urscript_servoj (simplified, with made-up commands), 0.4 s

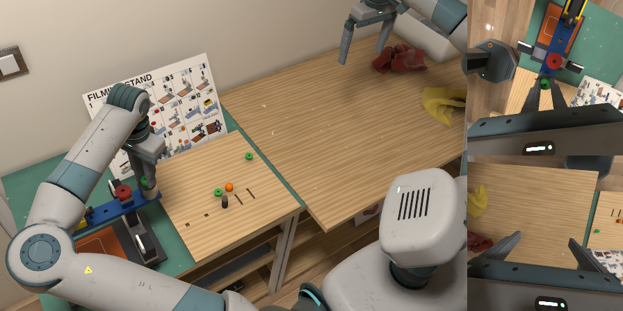R joints 123 40 -108 64 -70 104 -158, 683 -399 348, 0 0 -100, 0 100 0, 128. L joints 120 52 -103 101 110 -97 -8, 571 330 267, 0 0 -100, 83 55 0, 24. Torso joints 621. Camera -92 431 1123, 57 -30 -76, -44 -90 2
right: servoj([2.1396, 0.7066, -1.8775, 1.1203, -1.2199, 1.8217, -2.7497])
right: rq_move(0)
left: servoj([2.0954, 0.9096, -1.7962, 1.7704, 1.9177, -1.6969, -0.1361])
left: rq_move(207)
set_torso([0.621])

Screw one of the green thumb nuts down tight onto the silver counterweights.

left: servoj([2.0298, 0.9173, -1.7002, 1.7710, 1.8889, -1.7459, -1.0835])
left: rq_move(255)
